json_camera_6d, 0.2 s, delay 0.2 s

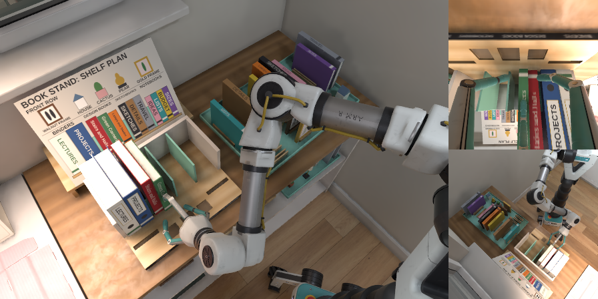R -151 177 972, -50 -19 84, -86 6 -50, 71, tips 0 -42 200, 36 21 199, -35 21 199. Base. Camera 1007, 0 -52 -85
{"arm": {"position": [-0.151, 0.177, 0.972], "rotation": [-0.041, 0.979, 0.198, -0.863, 0.065, -0.500], "gripper": 0.071, "thumb": [0.000, -0.042, 0.200], "index": [0.036, 0.021, 0.199], "middle": [-0.035, 0.021, 0.199]}, "base": [0.000, 0.000, 0.000]}

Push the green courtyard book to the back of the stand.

{"arm": {"position": [-0.160, 0.168, 0.977], "rotation": [-0.040, 0.980, 0.197, -0.864, 0.065, -0.500], "gripper": 0.075, "thumb": [0.000, -0.042, 0.200], "index": [0.035, 0.022, 0.199], "middle": [-0.041, 0.025, 0.200]}, "base": [0.000, 0.000, 0.000]}
